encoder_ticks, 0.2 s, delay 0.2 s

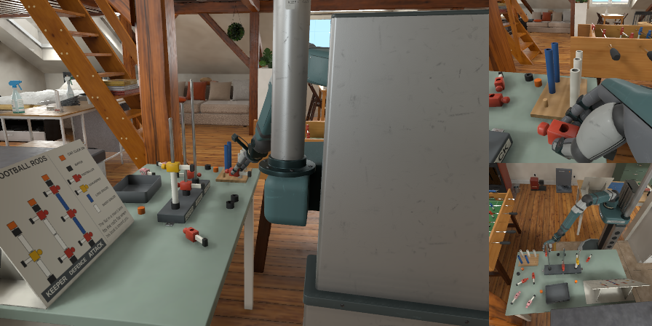R joints -32 75 68 -16 54, 684 438 81, 9 64 -76, 99 -14 0, 17, tips 16 30 124, 21 62 125, 4 62 125. Torso joints 696. Base. Camera -611 123 504, 94 20 -28, 21 -98 0
1680,2902,2822,1871,2667,17,16,30,124,21,62,125,4,62,125,696,0,0,2048

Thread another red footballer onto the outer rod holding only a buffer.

1667,2768,2865,1961,2665,3,17,44,120,20,54,122,4,57,123,696,0,0,2048
